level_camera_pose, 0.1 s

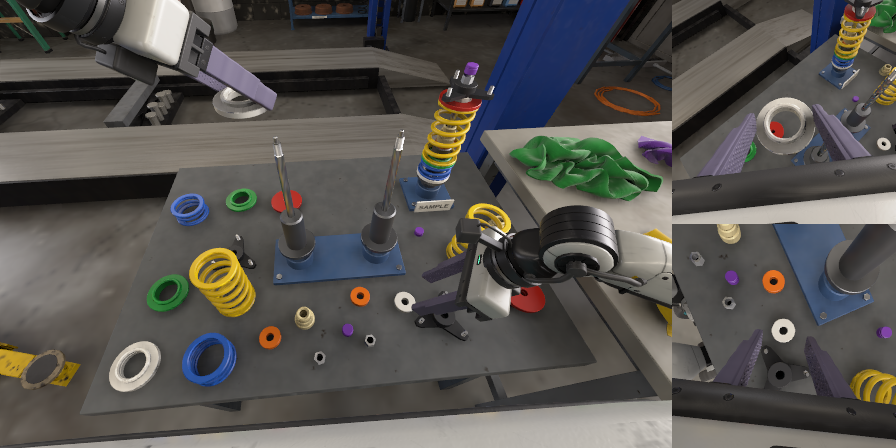R 169 480 211, -35 92 18, 45 0 90, 61. L -132 183 380, 37 71 60, 85 0 -52, 80. Base. Head -3 52. Camera 1282, 0 79 61, 100 0 0
R542620303465592518545500590061 L467546345537571560585500448080 B500500500 E500500

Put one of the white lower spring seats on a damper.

R542620303465592518544500590061 L475543337538571559584500446072
